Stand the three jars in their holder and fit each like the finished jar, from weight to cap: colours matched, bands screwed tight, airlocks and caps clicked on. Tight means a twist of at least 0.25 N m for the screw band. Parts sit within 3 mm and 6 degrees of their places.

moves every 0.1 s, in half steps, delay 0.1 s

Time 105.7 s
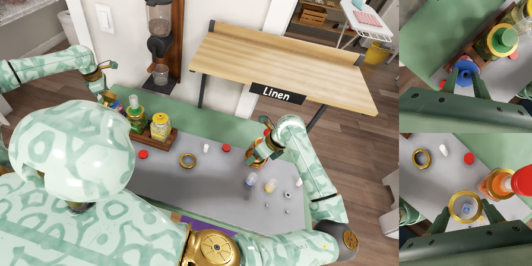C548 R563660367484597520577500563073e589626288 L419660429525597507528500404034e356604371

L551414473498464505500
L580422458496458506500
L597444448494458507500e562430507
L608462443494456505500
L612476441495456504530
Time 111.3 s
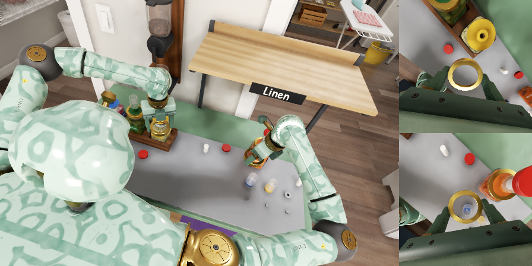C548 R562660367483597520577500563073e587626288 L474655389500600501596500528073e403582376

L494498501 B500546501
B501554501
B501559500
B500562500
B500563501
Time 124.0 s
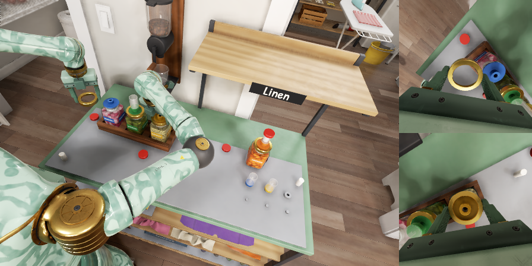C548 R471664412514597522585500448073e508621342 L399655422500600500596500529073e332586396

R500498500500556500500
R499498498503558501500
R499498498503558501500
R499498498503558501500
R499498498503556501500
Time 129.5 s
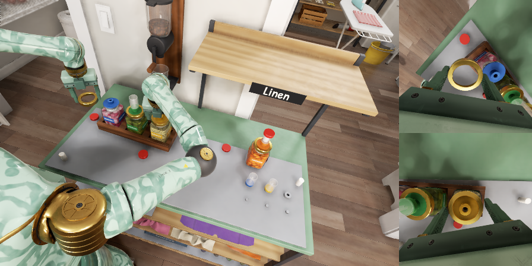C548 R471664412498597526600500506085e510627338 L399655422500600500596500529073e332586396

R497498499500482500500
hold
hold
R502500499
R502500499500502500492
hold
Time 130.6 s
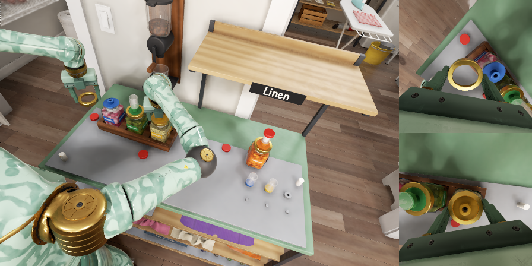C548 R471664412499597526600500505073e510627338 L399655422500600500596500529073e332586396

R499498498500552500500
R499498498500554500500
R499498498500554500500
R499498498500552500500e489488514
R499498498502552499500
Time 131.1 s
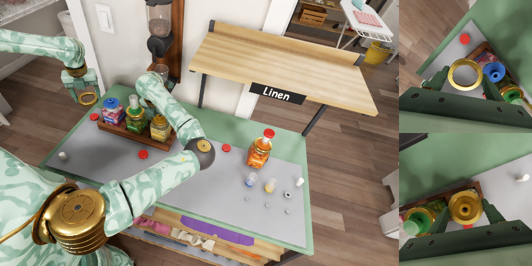C548 R471664412511597523590500456073e509622341 L399655422500600500596500529073e332586396

R501498497503548501512
hold
R500498500500498500500
R500498500500464500500
R497498499500436500500
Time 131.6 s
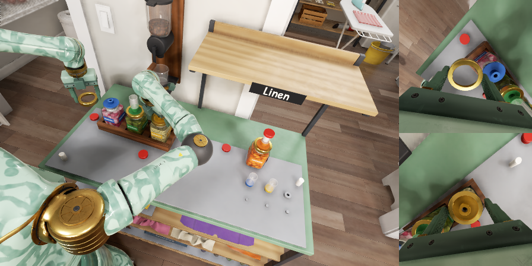C548 R471664412515597520579500439085e507620343 L399655422500600500596500529073e332586396

R499498498500422500500
R499500498499420498500
R498500501499420498500
R498500501500426500500
R499498498500454500500
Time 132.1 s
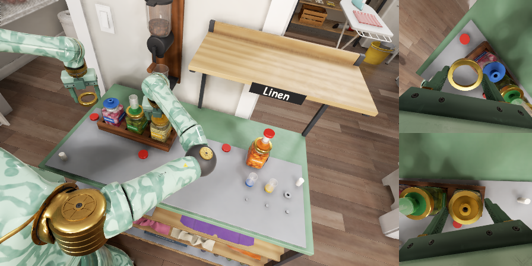C548 R471664412498597525600500506085e510626338 L399655422500600500596500529073e332586396

R499498498502484499500
hold
R499500498500500500500
hold
R500498500500500500492
R500498500500502500500
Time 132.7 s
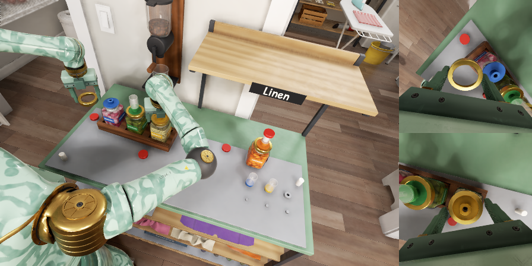C548 R471664412495597525598500520085e511628337 L399655422500600500596500529073e332586396

R499498498500506500492
R499498498500516500500
R501498497500528500490
R501498497500538500490
R499498498500542500490
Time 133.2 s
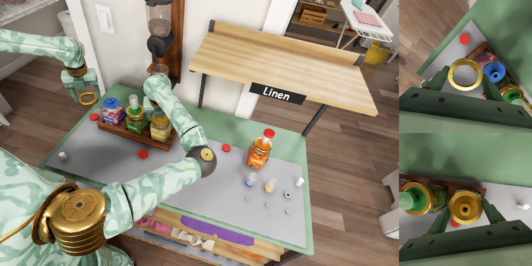C548 R471664412499597526600500505073e510627338 L399655422500600500596500529073e332586396

R499498498500534500500e496496506
R499498498500526500500
R499498498500522500500
R499498498500520500500
R499498498500520500500
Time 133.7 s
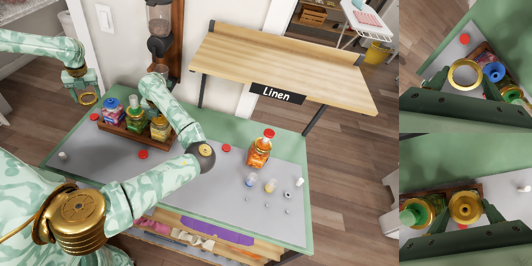C548 R471664412506597525597500477073e509625340 L399655422500600500596500529073e332586396

R499498498500520500500
R499498498500520500500
R499498498500520500500
R499498498500518500500
R499498498500520500500
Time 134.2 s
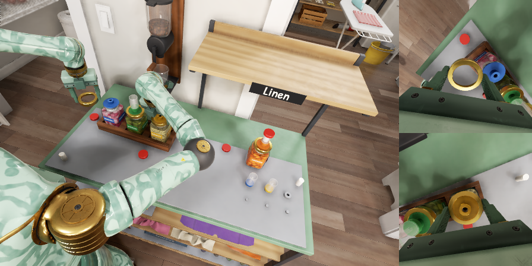C548 R471664412511597523591500459073e508623341 L399655422500600500596500529073e332586396

R499498498500520500500
R499498498500520500500
R499498498500520500500
R499498498500520500500
R499498498500520500500
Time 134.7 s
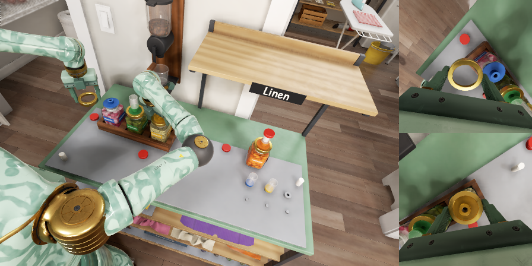C548 R471664412515597521582500442073e507621343 L399655422500600500596500529073e332586396

R499498498500520500500
R499498498500520500500
R499498498500520500500
R499498498500520500500
R499498498500520500500
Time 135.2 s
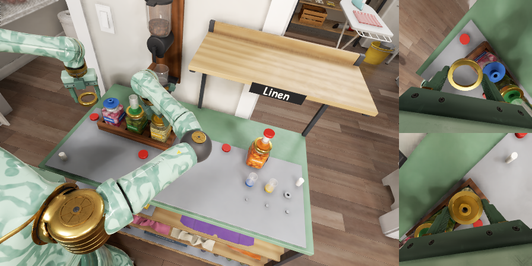C548 R472664412519597517569499428073e506618345 L399655422500600500596500529073e332586396

R499498498500520500500
R500498500500520500500
R500498500502518499500
R500498500502514499500
R500498500500496500500
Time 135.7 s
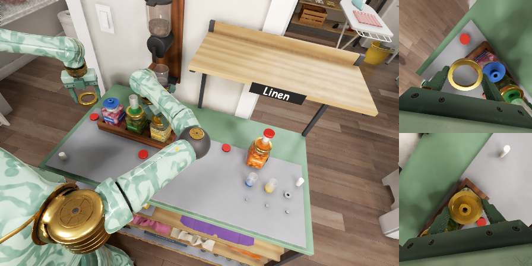C548 R472664412521597515558499419073e505616346 L399655422500600500596500529073e332586396

hold
hold
R497498499
hold
R497498499500500500511
hold
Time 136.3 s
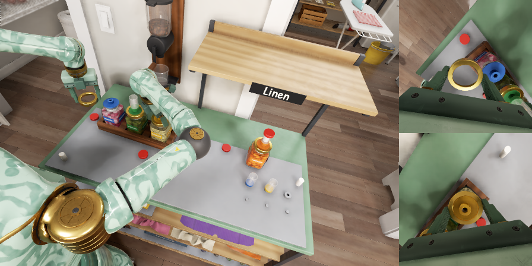C548 R472664412521597515560499420073e505616346 L399655422500600500596500529073e332586396

hold
R502500499
R502490499
R499470498501500502500
R507456477500492504500
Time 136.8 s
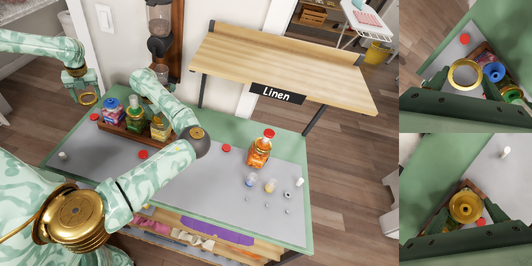C548 R472663412521597515560499420084e505616346 L399655422500600500596500529073e332586396

R525452438496480506500
R548470415493472508500
R570506416491468509500
R584542438489468509500
R590566466488468508500
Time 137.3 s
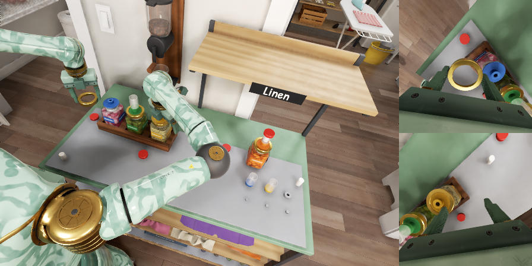C548 R483657395511598514576501435084e516614330 L399655422500600500596500529073e332586396

R591578492487468506479
R588580511487468506500
R590572519489470505460
R593560522491470504479
R588544520490474502500
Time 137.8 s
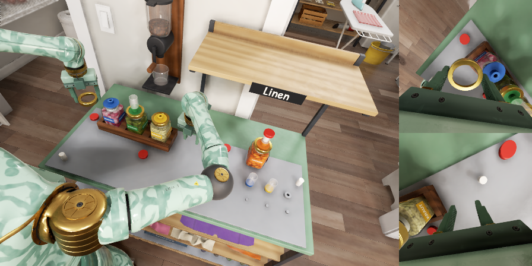C548 R508677396501600505592501460042e520625321 L399655422500600500596500529073e332586396

R575528517492478501500
R551514510496486500500
R523506503499494498500
hold
hold
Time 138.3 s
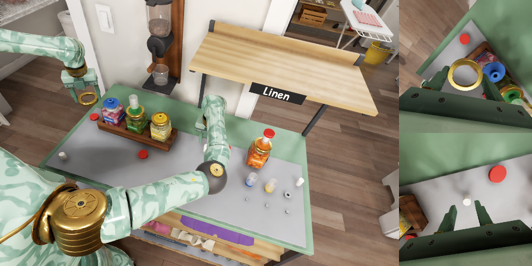C548 R522683399499600499597501474042e517629327 L399655422500600500596500529073e332586396

hold
R503512501
R507526501
R506528499502500499500
R500522500
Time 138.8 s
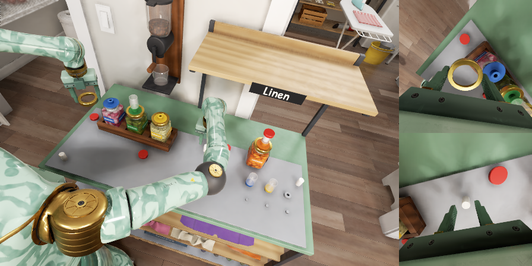C548 R523687399500600500596500474042e517630327 L399655422500600500596500529073e332586396

R499512498
hold
hold
hold
R500498500500500500460
R500498500500500500460
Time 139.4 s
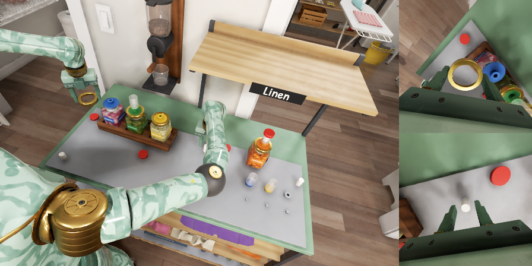C548 R523689399500600500596500474042e517632326 L399655422500600500596500529073e332586396

R498500501500500500467
hold
R499492498
R499476498
R478464486
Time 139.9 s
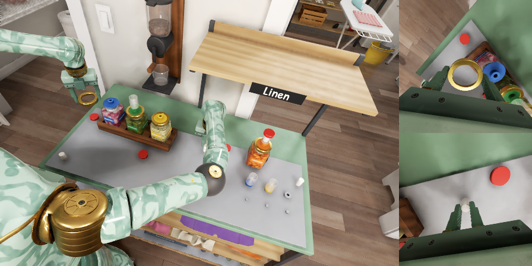C548 R523688399500600500596500474019e517632327 L399655422500600500596500529073e332586396

R442464463
R414462449
R399456451498500501500
R393450462
R392442474
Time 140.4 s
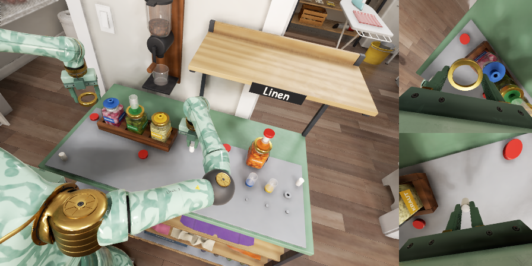C548 R504677390501600501596499474019e521627319 L399655422500600500596500529073e332586396

R395434486
R398428497
R403420513
R409416527
R420414542
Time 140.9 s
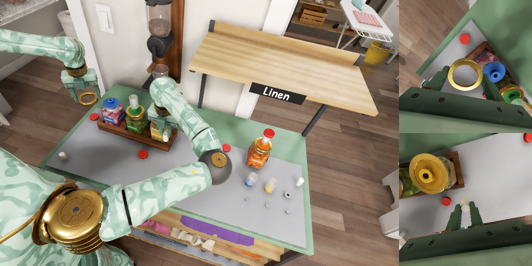C548 R477658389501600500596499474019e518617328 L399655422500600500596500529073e332586396

R429416556e441444574
R436420568501500502500e432454574
R441428579e423454572
R439440584e414458567
R434454582e404468565
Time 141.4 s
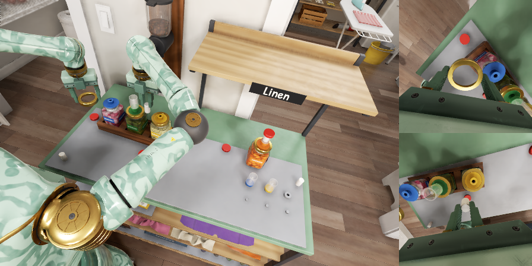C548 R459637407500600499596500474019e501602347 L399655422500600500596500529073e332586396

R434472567e409482556
R437490546
R454500525
R478500510
hold
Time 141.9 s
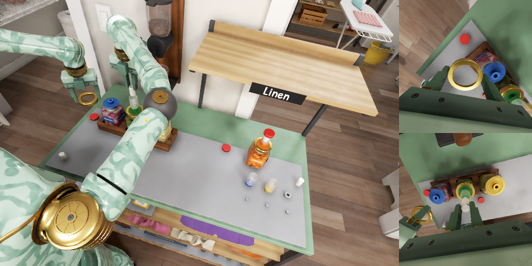C548 R444633421500600500596499474019e480597360 L399655422500600500596500529073e332586396

hold
hold
hold
R502508499
R504518498
R504534498
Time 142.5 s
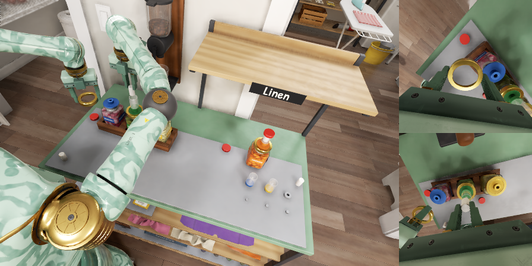C548 R444633421500600500596500474019e480598360 L399655422500600500596500529073e332586396

R502546499
R499540498
R499526498
R499512498
hold
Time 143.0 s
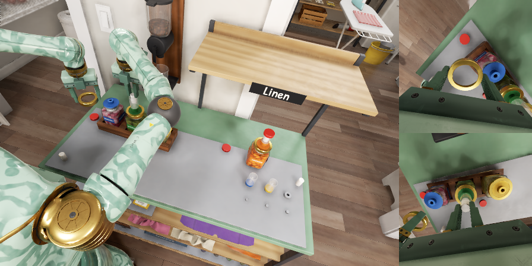C548 R444643421500600500596500474019e483604361 L399655422500600500596500529073e332586396

hold
R499498498500500500510
R499498498500500500509
hold
hold
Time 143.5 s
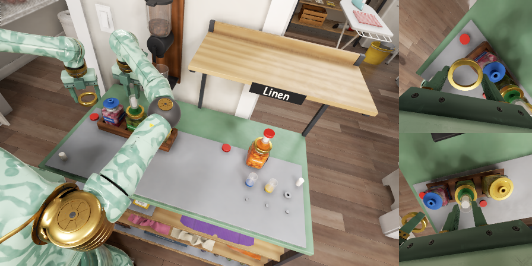C548 R444643421500600500596500474028e483604361 L399655422500600500596500529073e332586396

R502496499
R502486499
R505478491 L502498499500498500500
R527482462 L517490503500486500500
R555490427 L533482509500472500500
R580498409e600504434 L544484511500466500500
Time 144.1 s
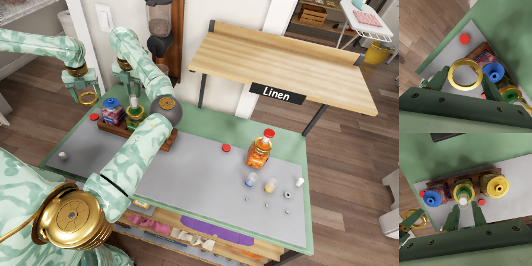C548 R446640417500600500596500474028e486602358 L400655422500600500594500533073e334586396

R589506405e600512420 L547490512502466499500
R594516412e591518415 L545498513501466497500e550508499
R599520418498500501513e581522411 L543504513499466498500e547520503
R605526427e569528410 L541512512499466498500e547524501
R611530435497500499514e557528411 L538514511502468499500
